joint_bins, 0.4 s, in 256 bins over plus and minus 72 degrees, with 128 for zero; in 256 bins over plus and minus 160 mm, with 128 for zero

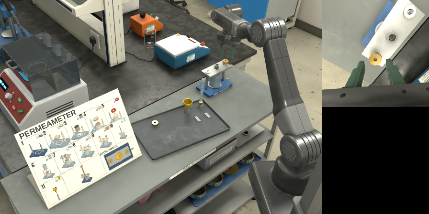R joints -17 55 43 0 82 32, 724 131 175, 0 0 -100, 26 96 0, 42. Torso joints 478. Base. Camera -779 572 1140, 76 -6 -65, -7 -100 1

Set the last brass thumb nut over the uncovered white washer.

122 122 136 128 126 99 107 128 128 128 128
